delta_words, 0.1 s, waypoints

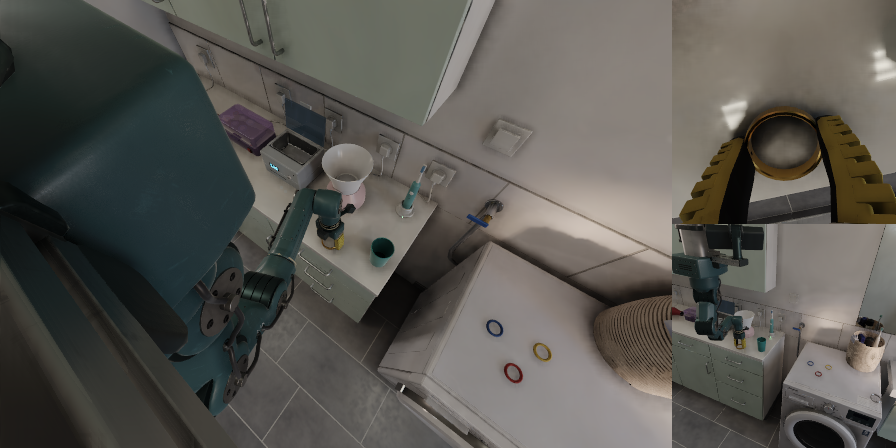R -18 772 364, 0 100 0, 80 0 -60, 53. Base. Camera 1640, 0 87 49, 100 0 0

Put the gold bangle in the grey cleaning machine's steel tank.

R up 40 tipaway 0 close 20 B500500500
